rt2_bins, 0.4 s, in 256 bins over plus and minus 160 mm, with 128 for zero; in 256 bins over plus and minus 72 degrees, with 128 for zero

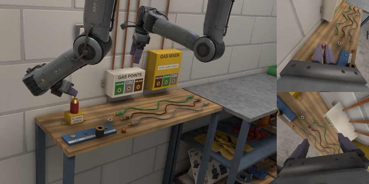R 426 -211 298, 18 6 -98, 87 -47 13, 94. L 451 97 151, 29 -77 -57, -94 -35 0, 11. Base. Camera -637 682 636, 70 -62 -35, -63 -77 11

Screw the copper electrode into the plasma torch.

0 128 128 128 128 128 128 0 128 128 125 128 128 128 255 128 128 128
